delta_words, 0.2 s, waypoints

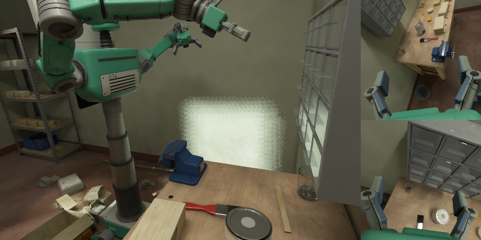R 195 -21 630, 81 53 -25, -29 0 -96, 116. L 38 -3 1123, 11 56 -82, -98 19 0, 116. Base. Camera 1401, -2 32 95, 100 7 0

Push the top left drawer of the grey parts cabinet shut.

done
